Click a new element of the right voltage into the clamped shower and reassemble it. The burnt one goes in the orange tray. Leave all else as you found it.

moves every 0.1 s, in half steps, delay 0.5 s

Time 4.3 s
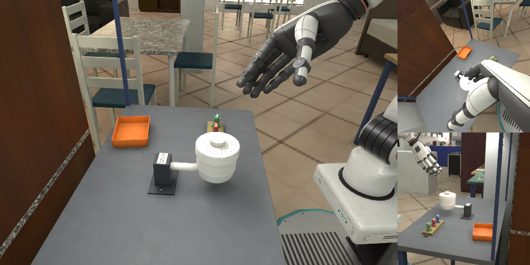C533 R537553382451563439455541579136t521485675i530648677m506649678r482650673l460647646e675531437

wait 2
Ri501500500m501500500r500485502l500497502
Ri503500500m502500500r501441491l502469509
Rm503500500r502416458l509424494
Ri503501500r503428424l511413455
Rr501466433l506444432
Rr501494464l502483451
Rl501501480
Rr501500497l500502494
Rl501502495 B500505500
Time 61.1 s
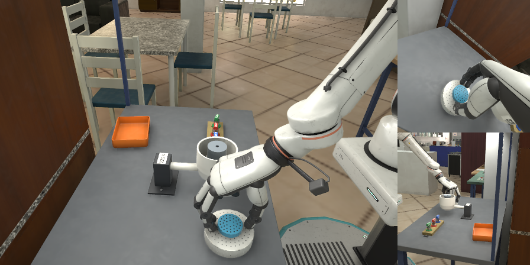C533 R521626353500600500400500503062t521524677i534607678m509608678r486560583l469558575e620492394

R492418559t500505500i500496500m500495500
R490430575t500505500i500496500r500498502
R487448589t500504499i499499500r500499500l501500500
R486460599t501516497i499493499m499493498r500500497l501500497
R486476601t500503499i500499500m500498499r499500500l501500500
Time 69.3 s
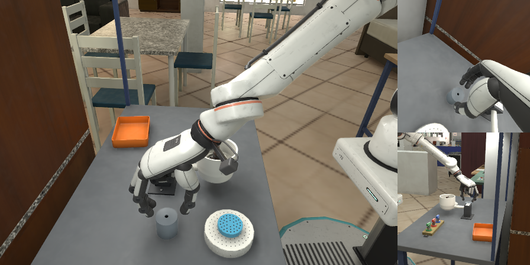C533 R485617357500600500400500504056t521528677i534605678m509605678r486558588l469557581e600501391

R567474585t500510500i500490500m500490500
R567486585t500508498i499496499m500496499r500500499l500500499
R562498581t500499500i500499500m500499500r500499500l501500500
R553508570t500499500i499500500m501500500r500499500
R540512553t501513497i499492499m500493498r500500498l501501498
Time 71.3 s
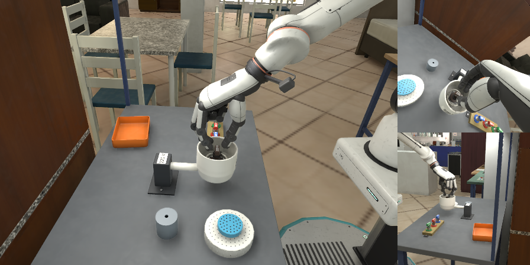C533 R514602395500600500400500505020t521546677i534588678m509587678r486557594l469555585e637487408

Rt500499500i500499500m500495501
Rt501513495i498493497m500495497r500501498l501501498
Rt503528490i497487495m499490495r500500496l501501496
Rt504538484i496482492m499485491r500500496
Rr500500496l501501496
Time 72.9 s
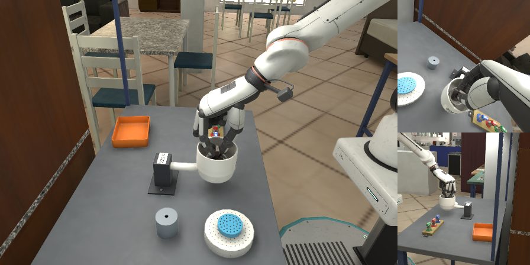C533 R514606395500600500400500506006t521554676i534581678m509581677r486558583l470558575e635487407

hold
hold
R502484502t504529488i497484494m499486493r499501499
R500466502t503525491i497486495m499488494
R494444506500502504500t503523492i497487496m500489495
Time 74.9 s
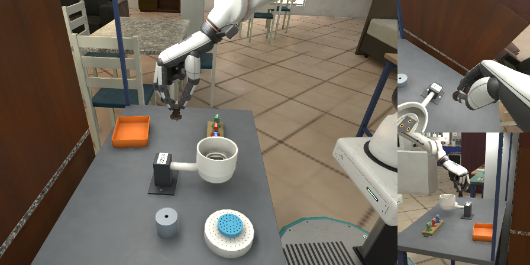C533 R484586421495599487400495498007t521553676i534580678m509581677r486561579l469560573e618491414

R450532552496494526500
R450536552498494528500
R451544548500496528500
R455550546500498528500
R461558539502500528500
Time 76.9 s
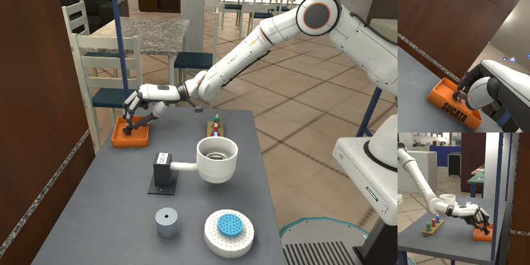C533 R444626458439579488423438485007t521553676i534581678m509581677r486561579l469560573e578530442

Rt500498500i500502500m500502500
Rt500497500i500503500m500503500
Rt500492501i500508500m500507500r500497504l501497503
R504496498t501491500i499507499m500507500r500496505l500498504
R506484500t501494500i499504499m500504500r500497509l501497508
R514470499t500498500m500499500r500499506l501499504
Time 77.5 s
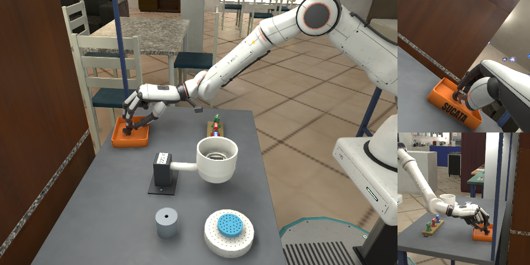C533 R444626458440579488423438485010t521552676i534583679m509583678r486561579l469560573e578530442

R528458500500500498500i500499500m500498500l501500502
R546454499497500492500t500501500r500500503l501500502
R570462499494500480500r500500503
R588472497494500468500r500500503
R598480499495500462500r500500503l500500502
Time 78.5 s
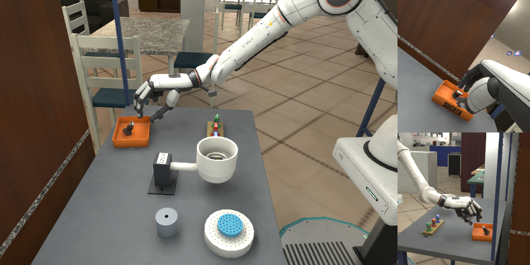C533 R459617457450586486415449487025t521543676i533589678m509589678r486557591l470556582e589515439

R604496492510514469500
R600498492512514473500
R586500493510512479500
R568502495509508485500
R544502497507504489500
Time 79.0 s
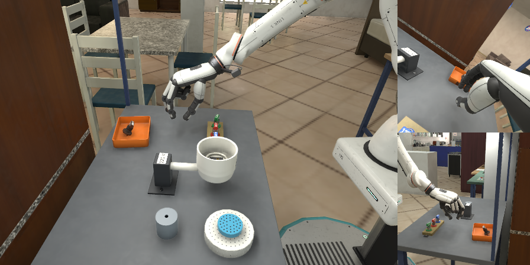C533 R488615456479597488403478494024t521543676i533589678m509589678r486557594l470555585e606499431

R524502498504502494500
R510502499
hold
hold
hold
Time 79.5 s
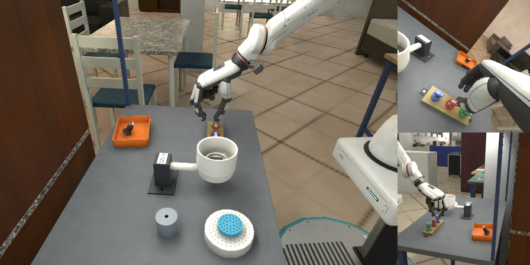C533 R511615455496600497400496504024t521544676i533589678m509589678r486557594l470555585e621491422

R504508498
R506516498
R506522498
R504524500
R502526500500498500500
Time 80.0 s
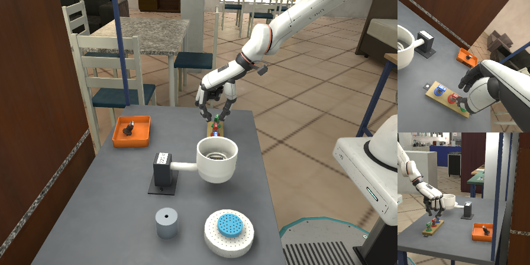C533 R516616455499600500400500506024t521544676i533589678m509589678r486557594l470555585e623490421

R502524500t500502500i500498500m500498500
R502516500t500504500i500496500m500496500
R502508498m500495500
Rt500504500i500496500m500495500
Rt500504500i500496500m500495500
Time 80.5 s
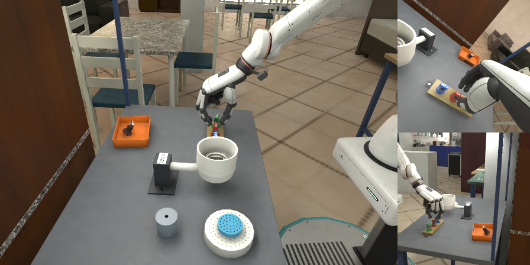C533 R517620455500600500400500505024t521544676i533589678m509589678r486557594l470555585e621491422

R502498500i500496500m500495500
Rt500504500i500496500m500495500
Rt499500500i500501500m500499500
Rt500505498i500499499m500499498r500500498l500500499
Rt501511497i499497499m500497498r500500496l500500496
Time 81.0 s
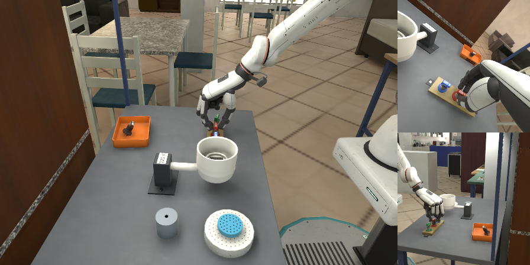C533 R517624455500600500400500505017t521547676i533586678m509585678r486557594l470555585e619492423

Rt501514496i499494498m500494497r500500496l501500496
Rr500500496l501501496
Ri499493498m499493498r500500496l501501496
R500498500r500500496
R500488500r500501496l501501497
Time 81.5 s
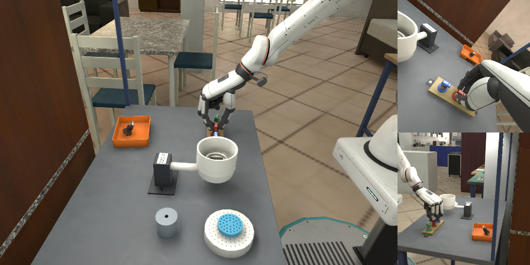C533 R517624455500600500400500505011t522549677i534583678m509581678r486557594l470555585e619492423

R502476500m500494497r500501496l500501497
R502458498
R502444494r500501496l500501497
R498424480500498498500
R497410464
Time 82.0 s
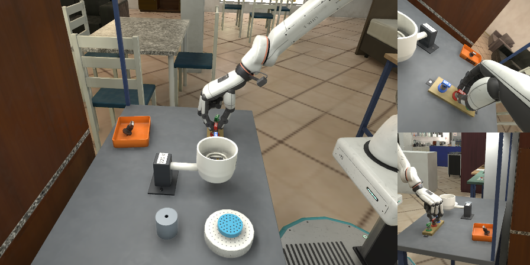C533 R517624455500600500400500505008t522552676i533581678m509580678r486557587l470556578e619492423

R498410446500498498500r499502498l500501498
R499418430
R498432416498496498500
R495444406r500502499
R494460400498496498500
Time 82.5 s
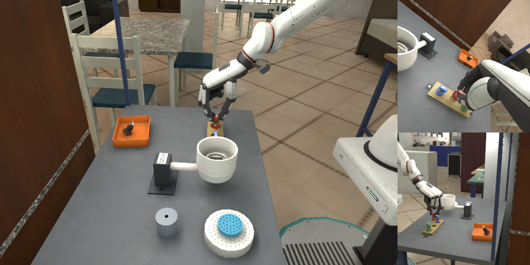C533 R517614454500600500400500504007t522551676i533581678m509579678r486558582l470558574e626489419

R496470396
R496480394498496500500
R496490394498496500500
R496502396
R497516402496498498500
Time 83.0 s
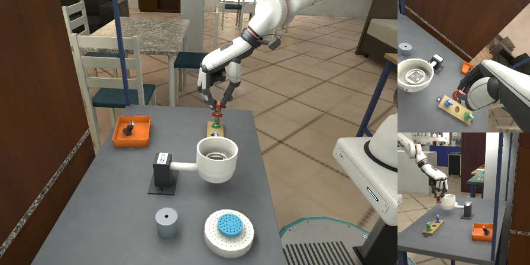C533 R516592433501600499400501502007t522551676i533581678m509579678r486560580l469559572e639487411

R499534432
R499546464498498500500
R503552488
R502548498
R502532502
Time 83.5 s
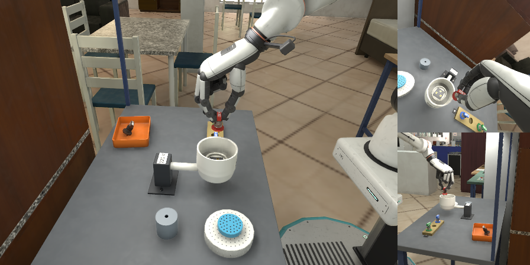C533 R515588405501600500400501500007t522551676i533581678m509579678r486561579l469559572e643486409

R502516502
hold
hold
hold
R500502500500500498500
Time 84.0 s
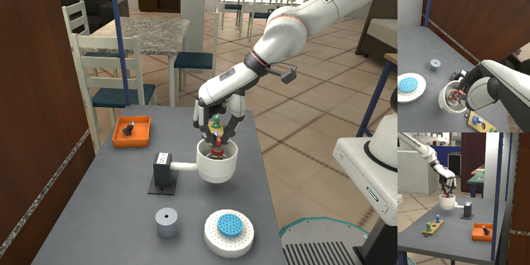C533 R515599395502600499400502498007t522551676i533581678m509579678r486561579l469559572e637487408

R498506500500500496500
R498508500
R500506502
R502506502
R502506500
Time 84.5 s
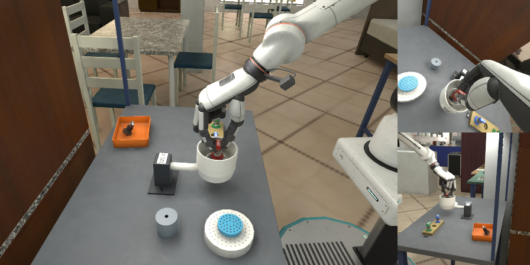C533 R515602395502600499400502498007t522551676i533581678m509579678r486561579l469559572e636487408

R502506500
R502504500
hold
R500500502
hold
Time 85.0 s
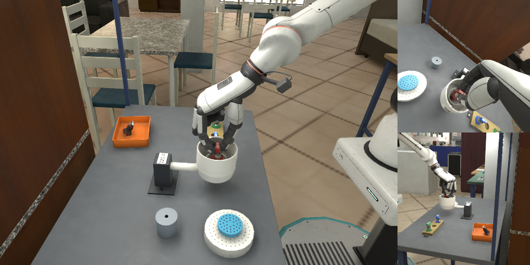C533 R514604395504600499400504498007t522551676i533581678m509579678r486561579l469559572e634487408

hold
R502504500t501516495i499493497m499493497l500500501
R502508500t503526490i498487495m499488494r499500501
R502512500t504532487i497485494m499485493
R502514502t504532487i497484495
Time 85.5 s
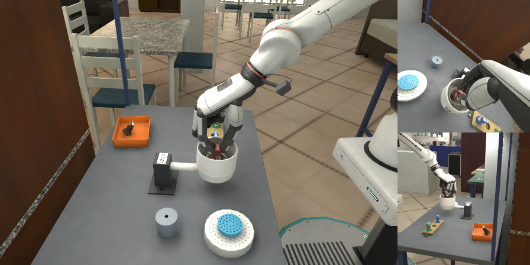C533 R514605395504600499400504498007t522551676i533581678m509579678r486561579l469559572e633487408

R502520502i497485494m499485493r500500499
R502524502
R504528502t503532487
R504530500
hold
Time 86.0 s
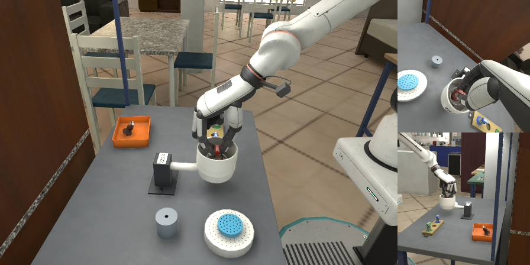C533 R514606395503600499400503498006t522552676i534580677m509579677r485561580l469559573e632487408

hold
R504522500
R504514500
R502506500
R502500500
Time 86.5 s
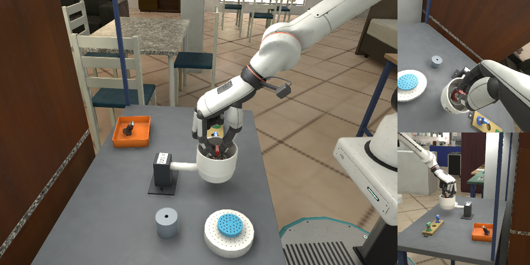C533 R514606395503600499400503498006t522552676i534580677m509579677r486561580l469559573e632487408

R502496500
R502494500
hold
R502494500
hold
hold
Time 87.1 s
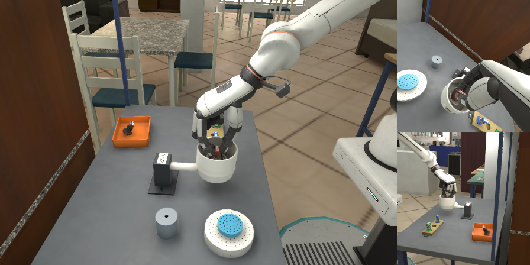C533 R514606395504600499400504498006t522552676i534580677m509579677r486561580l469559573e632488408

Rt502517494i498492497m499492496
R502496500t500501500i500499500m500499500
Rt500499500i500501500m500501500
Rt500499500i500502500m500502500
Rt500499499i500502499m500502499
Rt500498500i500502500m500502500
Rt500497500i500503500m500503500
R502498502i500502500m500504500r500499501l500499501
R502488502i500501500r500499502l501497504
R500474498m500504500r500499502
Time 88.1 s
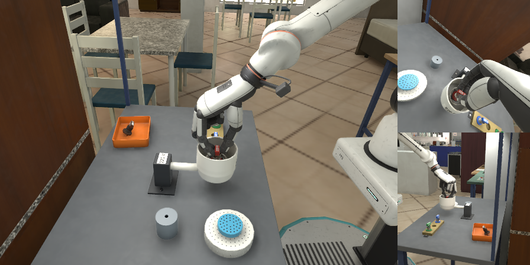C533 R514606395504600499400504498010t521550676i534582678m509581678r486561580l469559573e633487408

R489460485m500502500r500499502l502498504
R475456468i500501500r501496505l501498504
R458466445500502500500r500498509l501498504
R446484428500504502500t500496500i500504500m500503500l501500502
R440502418t500490500i500510500m500509500l501500503
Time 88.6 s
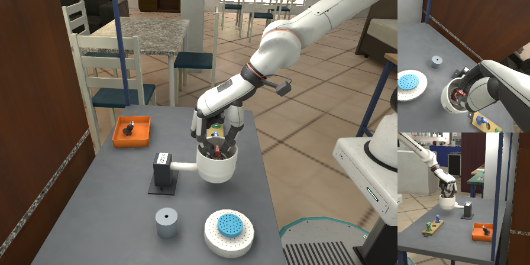C533 R514605395504600499400504498017t521547676i534585677m509585678r486560581l468558574e633487408

R440516420500502502500t500485500i500514500m500514500r500500503
R442528424500502504500t500483500i500517500m500517500
R446538428500502506500r500500502l500500502
R451550434498504504500l500501502
R457562441498504504500
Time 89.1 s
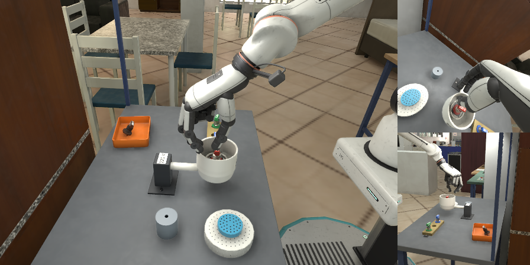C533 R506596384503600499400503500020t521546676i534587677m509588678r486557590l470554580e629488406

R469564456
R480556471
R489538487498500504500
R496524494
R500510500
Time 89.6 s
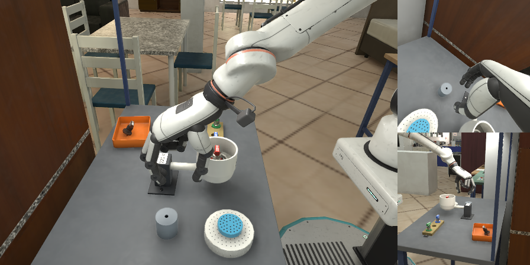C533 R490604364502600500400502503058t521527676i534606677m509607678r486557594l470554583e610495397

hold
hold
hold
hold
hold
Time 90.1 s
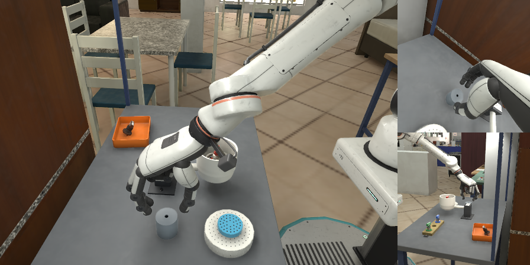C533 R484617356501600500400501504059t521526676i534607677m509607678r486557594l470555584e600501391

hold
R502498504
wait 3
R502508502
R504520500
R504528500
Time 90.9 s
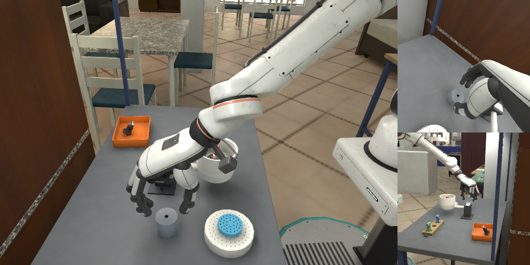C533 R484618356500600500400500504060t521526676i534607677m509607678r486557594l470555584e600501391

R504528502t500503500i500499500m500498500
R502520502t500508500i500493500m500492500
R502512502t500512500i500490500m500489500
Rt500511500i500490500m500489500
R502500502t500498500i500502500m500501500
Rt501509497i499499499m499497498r500500498l501501499
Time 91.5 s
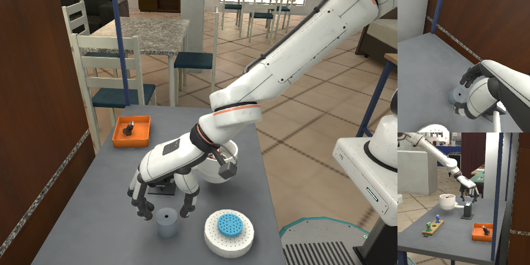C533 R484622356500600500400500504060t521526676i534607677m509607678r486557594l470555584e599503391

Rt502522494i498493498m499492496r500500496l501501496
Rt503530492i498487497m499487495r500500496
Rt502527493m500487496r500500496l501501496
Rt502527493i499485497m500485496r500500496l501501497
Rr500500496l501501497
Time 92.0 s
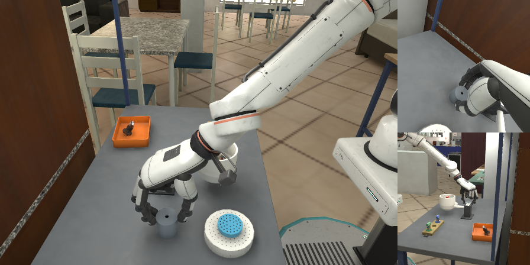C533 R484625356500600500400500504045t521532677i534599678m509599678r486557594l470555584e597503390

Rt501527493r500501496l500501497
Rr500501496l500501497
R502496502
R502484502i498487497r499501496l500501497
R502468502
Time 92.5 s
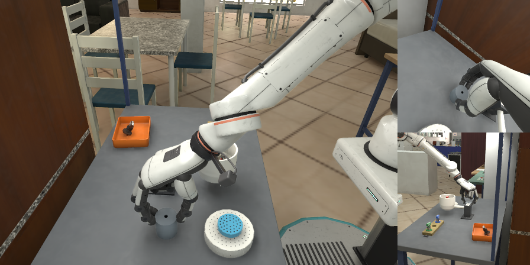C533 R484626356500600500400500504042t522536676i533600677m509599677r486557588l470557579e597504390

R502442506
R507420510t502528492r500502498l500501499
R516404521
R525400532
R536404547
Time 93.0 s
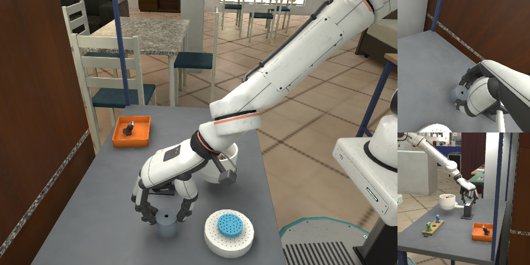C533 R484625356500600500400500504042t521535676i534599677m509599677r486558583l470558575e598503390

R545414559
R555430570
R560444578
R567462583
R569478587
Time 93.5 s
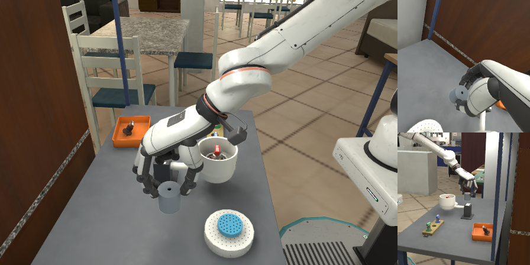C533 R487604360499600500400499504042t521535676i534599677m509599678r486560580l469560572e609496395

R567498585
R562516580
R544536557502502498500
R525548532
R509550513
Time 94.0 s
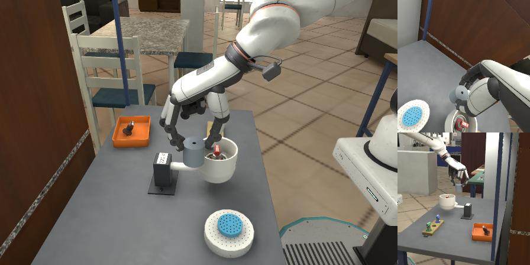C533 R500587376499600499400499504042t521535676i534599677m509599678r486560580l469560572e630488405

R504546506
R502530502
R502516500
hold
hold
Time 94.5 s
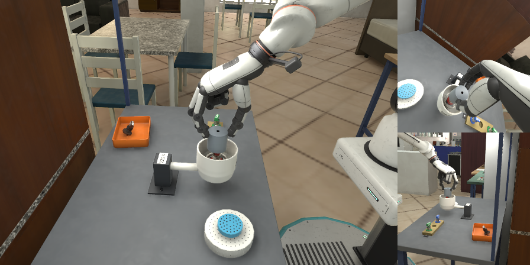C533 R514591394499600499400499504042t521535676i534599677m509599678r486560580l469560572e642486408

hold
R500502500
R500506500502500502500
R500510500
R502510500
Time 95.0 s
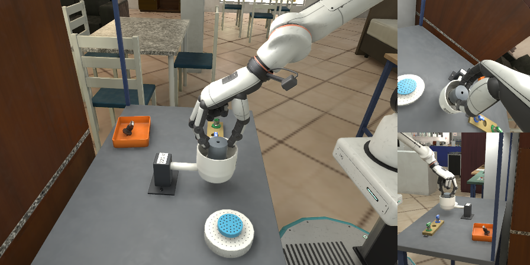C533 R515600395500600500400500504042t521535676i534599677m509599678r486560580l469560572e638487408

R502510502
R502512502t501528492r499501499
R502514502
R502516502
R502516502
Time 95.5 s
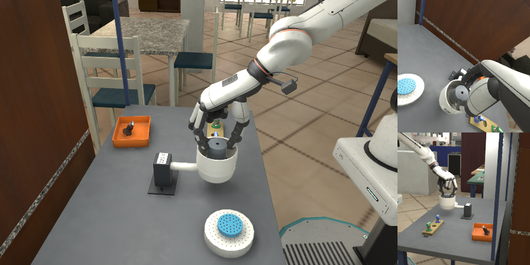C533 R515602395499600501400499504042t521535676i534599677m509599678r486560580l469560572e638487408

R502516502
R502516502
R502516502500500498500
hold
hold
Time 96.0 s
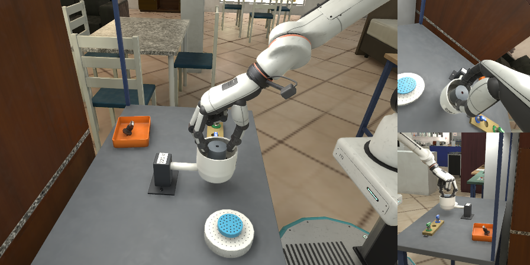C533 R515604395499600501400499504042t521535676i534599677m509599677r485561579l469560572e636487408

R502510502
R502504502500500500500
R500502502
R500500502
hold
hold
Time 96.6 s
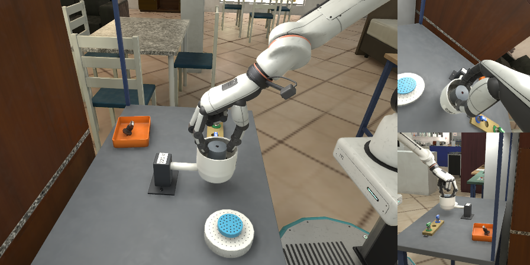C533 R515604395499600501400499504042t521535676i534599677m509599677r485561579l469560572e636487408

Rt500514497i499494499m500493498
R500502502t500501500i500499500m500499500
Rt500499500i500501500m500501500
Rt500499500i500502500m500502500
Rt500499500i500503500m500503500
Rt500499500
hold
R502498502i500499500m500503500
R502486502
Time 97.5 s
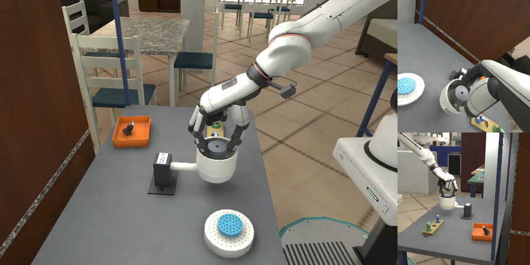C533 R514603395499600501400499504045t521533676i534600677m509599678r485561579l469560572e636487408

R502472496r501500500l499500500
R504458474
R508456445t500499500r501499502l500499502
R512474417t500498500i500501500r501495505l501497506
R514498399t500496500i500504500m500502500r499497508l501498505
R514524395498500498500t500493500i500508500m500506500r499499505l502498507
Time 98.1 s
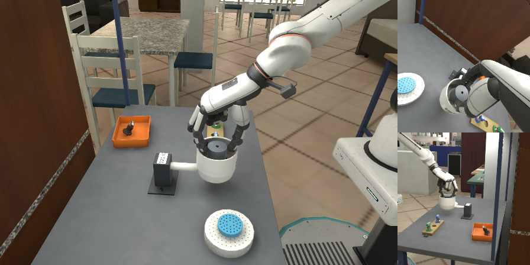C533 R515603395499600501400499504049t521532676i534602677m509603677r485561579l469560572e637487408

R514540399498498498500r499500504l501500504
R513560411498498498500r500501505
R512572423r500501505l500500502
R510576443t500499501r500500503l500500502
R509570463r500500503
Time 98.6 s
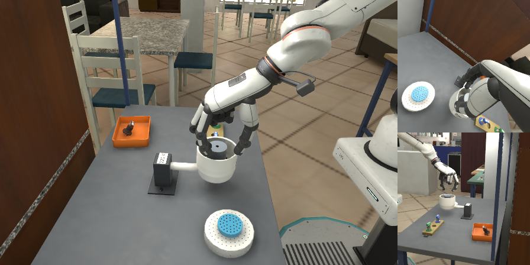C533 R517596379498600501400498505052t521530676i534602677m509604677r487557584l468557577e640487407

R507550481r500499502l501499501
R504530494l501499501
R502512500498500498500l501499501
R502504502l501499501
hold
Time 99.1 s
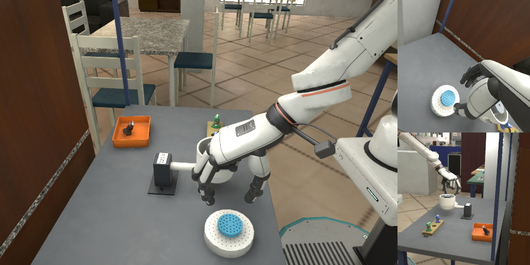C533 R520612356499600501400499504064t521524676i534609677m509609677r486558592l469557582e628489399

Rl500500501
hold
R502508502
R504518502
R504526504
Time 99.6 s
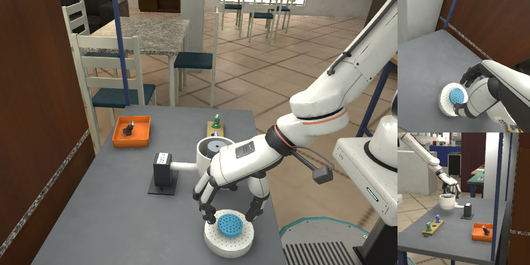C533 R520620353500600500400500504065t521523677i534609677m509609677r486557594l470556584e623490396

R504526504
R502520502
R502512500
hold
hold
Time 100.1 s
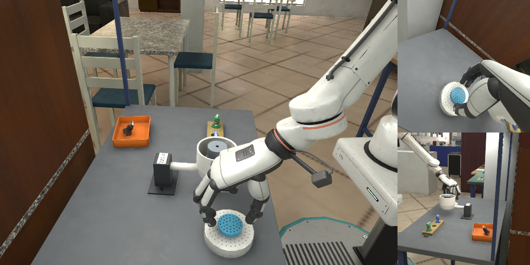C533 R521622353500600500400500504065t521523677i534609677m509610677r486557594l470556585e622491395

hold
Rt501504500i500498501m500498501
Rt501509500i500493501m500492501
Rt500513499i500489500m500488500
Rt500512500i500487500m500487500
